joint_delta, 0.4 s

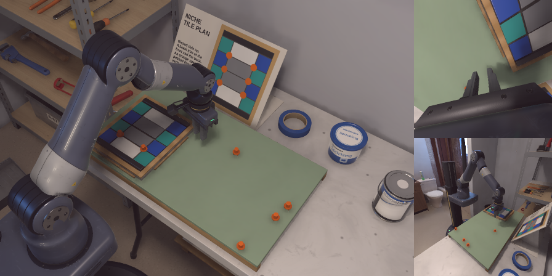R joints 7 49 77 0 54 6, 566 -62 864, 0 0 -100, 24 97 0, 22. Torso joints 491. Base. Camera -158 -632 1917, 52 39 -76, 60 -80 0

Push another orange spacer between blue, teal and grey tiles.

R575587372497539495500 B500500500
